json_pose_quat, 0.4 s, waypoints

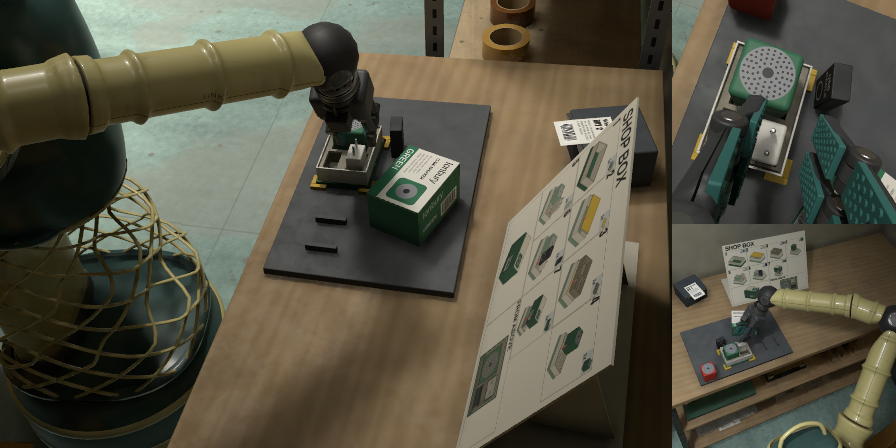R 697 -220 126, 8 46 -88, 99 -15 1, 37. Camera 813 -1223 928, -12 70 -71, 99 7 -10
{"arm": {"position": [0.697, -0.220, 0.126], "rotation": [0.154, -0.736, -0.632, -0.187], "gripper": 0.037}}

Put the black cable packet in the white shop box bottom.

{"arm": {"position": [0.755, -0.176, 0.147], "rotation": [0.172, -0.692, -0.679, -0.177]}}
